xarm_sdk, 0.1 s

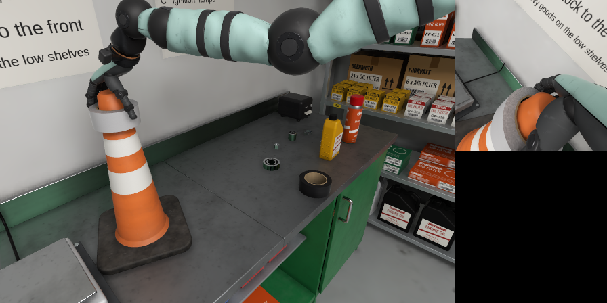R 460 617 411, 0 -1 -100, 61 79 0, 96, tips 16 -16 122, 27 111 120, 5 112 125, -16 108 122, -40 101 104. Base. Camera -230 461 645, 86 -16 -48, -20 -98 -3
arm.set_servo_cartesian([459.8, 617.2, 410.9, -179.8, 0.3, 142.1])
arm.set_gripper_position(850)
arm.move_thumb(16.2, -15.7, 121.6)
arm.move_index(26.6, 110.9, 120.4)
arm.move_middle(5.0, 111.5, 124.6)
arm.move_ring(-16.3, 108.0, 121.5)
arm.move_little(-39.6, 101.3, 103.5)
base.move(0.0, 0.0, 0.0)

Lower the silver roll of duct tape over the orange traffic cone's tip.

arm.set_servo_cartesian([459.1, 616.5, 410.9, -179.9, 0.3, 142.0])
arm.move_thumb(16.0, -12.6, 122.7)
arm.move_index(26.6, 110.9, 119.4)
arm.move_middle(5.0, 112.1, 123.6)
arm.move_ring(-16.3, 109.0, 120.5)
arm.move_little(-39.6, 103.3, 102.5)
base.move(0.0, 0.1, 0.0)
